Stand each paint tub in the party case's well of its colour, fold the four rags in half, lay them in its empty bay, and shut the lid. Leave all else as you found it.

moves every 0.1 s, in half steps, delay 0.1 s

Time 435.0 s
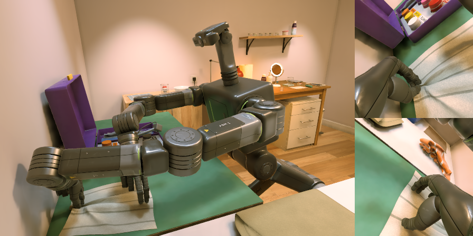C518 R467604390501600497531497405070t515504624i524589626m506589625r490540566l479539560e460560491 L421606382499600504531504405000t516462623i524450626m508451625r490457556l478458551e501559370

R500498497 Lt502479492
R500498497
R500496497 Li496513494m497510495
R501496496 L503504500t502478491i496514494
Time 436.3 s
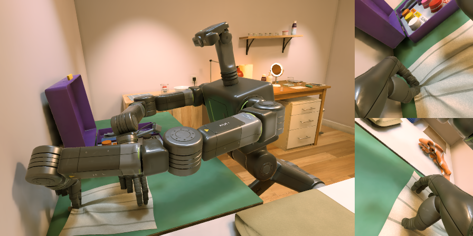C518 R467604388501600497531497405070t515504624i524589626m506589625r490540566l479539560e461560490 L422604381499600504531504405000t514463624i517450625m507453625r490457556l478458551e502558369

L507474501
L507474501
L506476499
L506480499
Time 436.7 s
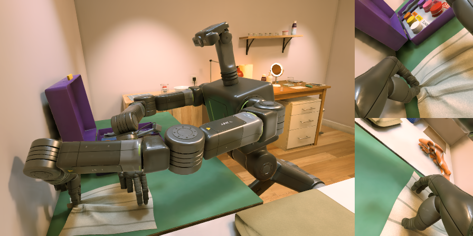C518 R467603389501600497531497405070t515504624i524589626m506589625r490540566l479539560e461560490 L422599381499600504531504405000t514463624i517450625m507453625r490457556l478458551e502556368

L506486502
hold
hold
hold
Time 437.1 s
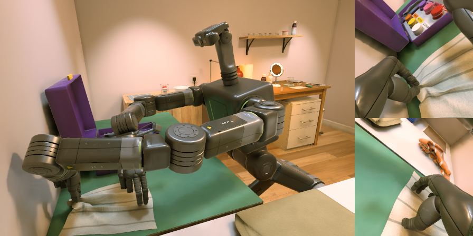C518 R467603389501600497531497405070t515504624i524589626m506589625r490540566l479539560e461560490 L423598380499600504531504405000t514463624i517450625m507453625r490457556l478458551e503555367

hold
hold
L503498505
hold
L505498504
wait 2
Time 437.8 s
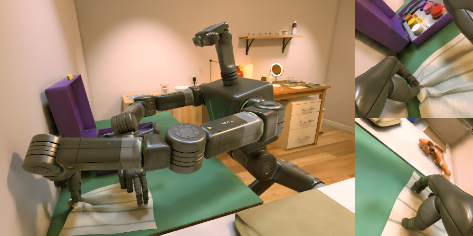C518 R467603389501600497531497405070t515504624i524589626m506589625r490540566l479539560e461560490 L423598381499600504531504405000t514463624i517450625m507453625r490457556l478458551e503555367

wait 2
L502504504
L502510507
L500514510
L498516509497500500500
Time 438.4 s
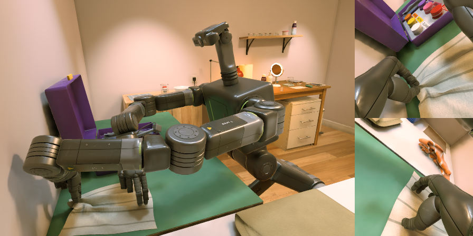C518 R467603389501600497531497405070t515504624i524589626m506589625r490540566l479539560e461560490 L423600381499600504531504405000t514463624i517450625m507453625r490457556l478458551e503557367

L498516509
L501516508
L501514508
L499514507
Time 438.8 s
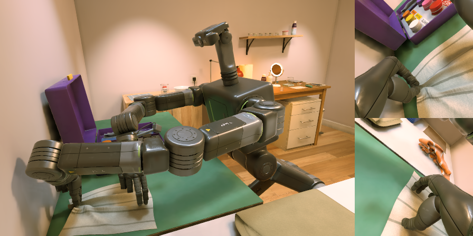C518 R467603389501600497531497405070t515504624i524589626m506589625r490540566l479539560e461560490 L422603382499600503531503405000t514463624i517450625m507453625r490457556l478458551e502558368

L501510506
hold
hold
hold
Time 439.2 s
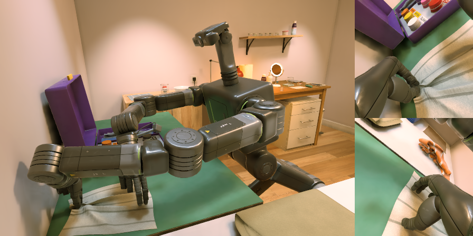C518 R467603389501600497531497405070t515504624i524589626m506589625r490540566l479539560e461560490 L422605383499600503531503405000t514463624i517450625m507453625r490457556l478458551e502559369

Lt503479492i503513494m499507495r500500501l500500501
Lt502489496i504506497m500498498r500501504l501501503
Lt501501500i503494500m500489501r500502509l501502507
Lt500506501i500487501m500487501r500501506l500502505
Lt500508501i501486500m499487501
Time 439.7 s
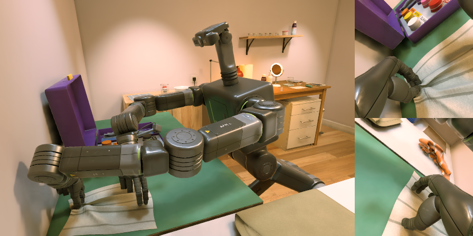C518 R467603389501600497531497405070t515504624i524589626m506589625r490540566l479539560e461560490 L422605383499600503531503405000t515462623i523448625m507446625r490459562l479460556e502559369

Li501491500m499493500r500500502l500500502
Lt500502500i501497500m499498500
hold
Li500501500m500501500r500501501l501500501
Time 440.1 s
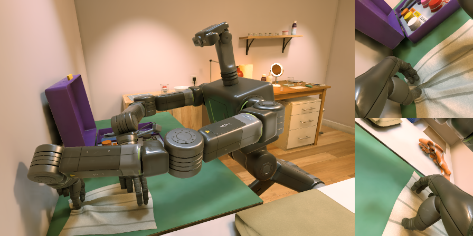C518 R467603389501600497531497405070t515504624i524589626m506589625r490540566l479539560e461560490 L422605383499600503531503405016t515469624i524437625m506437625r490460565l479461559e502559369

Lr500501501
hold
Lr500500501
hold
L503494503
L503484503
L503472503
L504466501
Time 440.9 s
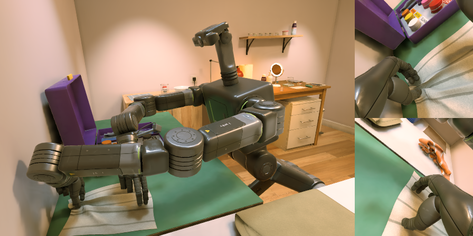C518 R467603389501600497531497405070t515504624i524589626m506589625r490540566l479539560e461560490 L422603383499600503531503405016t515469624i524437625m506437625r490460566l479460559e502558369

L504468501
L504478501
L503490503
hold
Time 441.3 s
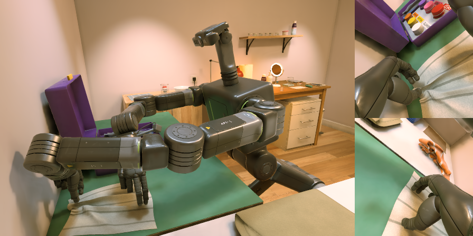C518 R467603389501600497531497405070t515504624i524589626m506589625r490540566l479539560e461560490 L422599382499600503531503405016t515469624i524437625m506437625r490460566l479460559e502556369

hold
L504498501t500506500i500494500m500494500
Lt500512500i500489500m500489500
L504498498t500516500i500484500m500484500
Lt500513500i500487500m500487500
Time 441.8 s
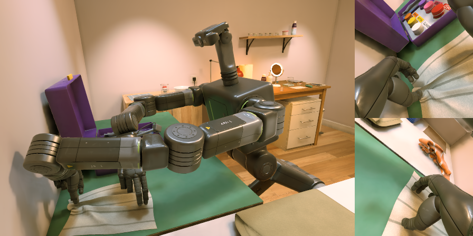C518 R467603389501600497531497405070t515504624i524589626m506589625r490540566l479539560e461560490 L422599382499600503531503405036t515479624i524427625m506427625r490460566l479460559e502556369

L504496498
L506496499
L506496499
L506498499
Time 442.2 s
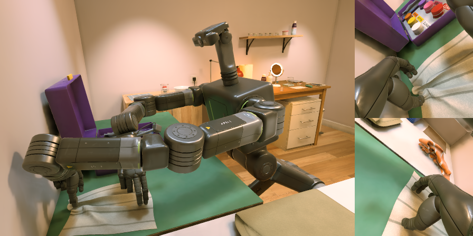C518 R467603389501600497531497405070t515504624i524589626m506589625r490540566l479539560e461560490 L422599381499600503531503405051t515486624i524420625m506420625r490460566l479460559e502556368

L504498498
hold
hold
hold
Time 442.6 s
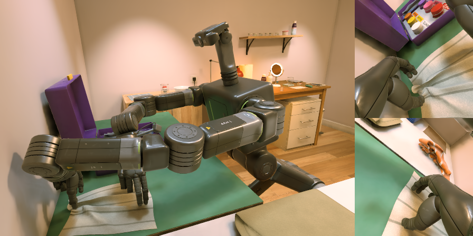C518 R467603389501600497531497405070t515504624i524589626m506589625r490540566l479539560e461560490 L422599381499600503531503405052t515486624i524420625m506420625r490460566l479460559e502556368

L506504502
L506512502498500499500
L506520502
L503520505
L503516503
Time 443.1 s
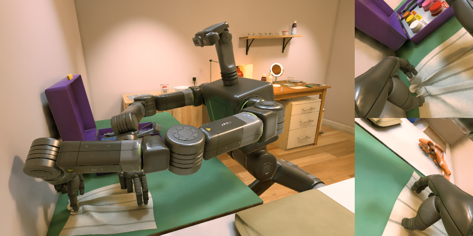C518 R467603389501600497531497405070t515504624i524589626m506589625r490540566l479539560e461560490 L423602381500600502531502405052t515486624i524420625m506420625r490460566l479460559e502558368

L503512503497502500500
L505510504
L505510504
L503510503
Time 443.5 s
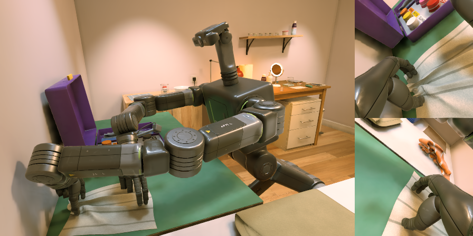C518 R467603389501600497531497405070t515504624i524589626m506589625r490540566l479539560e461560490 L423605381500600501530501405052t515486624i524420625m506420625r490460566l479460559e502559368

L503508503
hold
L503502503
L503502503
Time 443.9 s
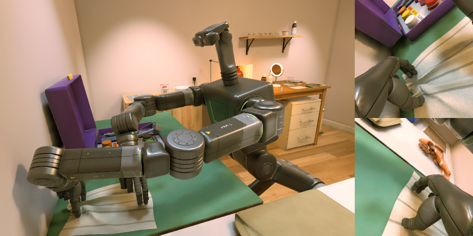C518 R467603389501600497531497405070t515504624i524589626m506589625r490540566l479539560e461560490 L423606381500600501530501405052t515487624i524420625m506420625r490460566l479460559e502560368

hold
hold
Lt500506500i500495500m500494500
Lt500513500i500489500m500487500
Lt500521499i500484500m500479499
